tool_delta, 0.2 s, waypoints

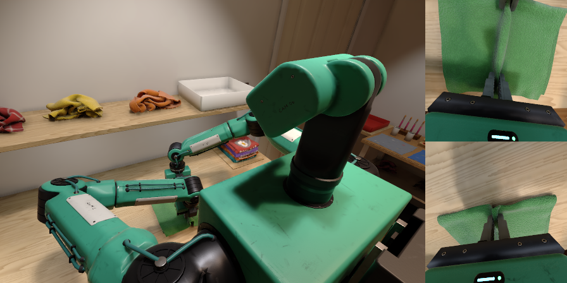R -113 723 747, 5 99 -11, 93 0 38, 9. L -56 723 614, -10 96 27, 93 -1 37, 9. Base. Camera 757, 3 51 86, 100 -7 0

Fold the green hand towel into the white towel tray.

R492501474500500500496 L501500474500500500496 B501500500
